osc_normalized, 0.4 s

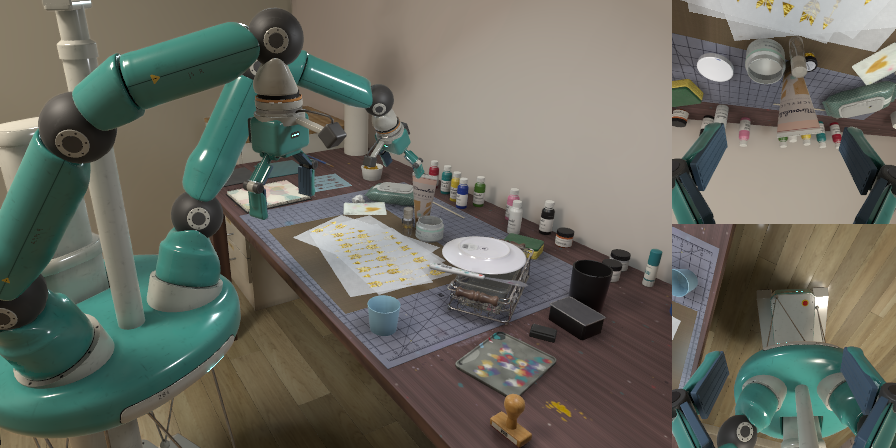R 436 51 1151, 0 0 -100, 0 -100 0, 96. L 300 692 1006, 5 52 -85, -98 21 7, 96. Camera 910 -495 1443, -52 75 -41, 82 57 -1

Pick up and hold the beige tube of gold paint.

[0.000, 0.000, 0.000, 0.000, 0.000, 0.000, -1.00, -0.022, 0.316, -0.272, 0.095, -0.095, 0.284, -1.00]
